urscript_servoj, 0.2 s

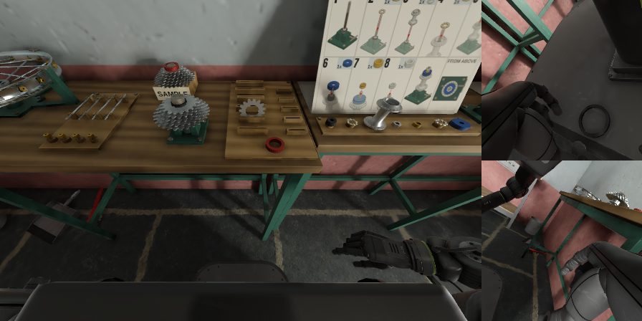R joints 81 125 -120 137 -41 51 84, 181 -266 670, 0 42 -91, 34 85 40, 36, tips 13 6 104, 13 73 105, 5 37 63, -8 34 56, -18 33 50. L joints -5 40 -115 73 -77 -58 130, -28 211 273, 0 0 -100, -82 58 0, 29, tips 22 -9 91, 17 -63 92, 5 -37 62, -8 -34 55, -18 -33 50. Torso joints 473. Base. Head 0 52. Camera 125 0 1136, 62 0 -79, 0 -100 0
servoj([1.4083, 2.1773, -2.1011, 2.3895, -0.7226, 0.8839, 1.4680]) # right
rq_move(140) # right
set_thumb([0.013, 0.006, 0.104]) # right
set_index([0.013, 0.073, 0.105]) # right
set_middle([0.005, 0.037, 0.063]) # right
set_ring([-0.008, 0.034, 0.056]) # right
set_little([-0.018, 0.033, 0.050]) # right
servoj([-0.0908, 0.7053, -2.0034, 1.2657, -1.3419, -1.0100, 2.2718]) # left
rq_move(165) # left
set_thumb([0.022, -0.009, 0.091]) # left
set_index([0.017, -0.063, 0.092]) # left
set_middle([0.005, -0.037, 0.062]) # left
set_ring([-0.008, -0.034, 0.055]) # left
set_little([-0.018, -0.033, 0.050]) # left
set_torso([0.473])
set_base([0.000, 0.000, 0.0000])
set_head([0.0018, 0.9059])

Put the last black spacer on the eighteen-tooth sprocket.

rq_move(173) # left
set_thumb([0.029, -0.008, 0.090]) # left
set_index([0.019, -0.057, 0.090]) # left
set_middle([0.005, -0.036, 0.063]) # left
set_base([0.000, 0.000, -0.0001])
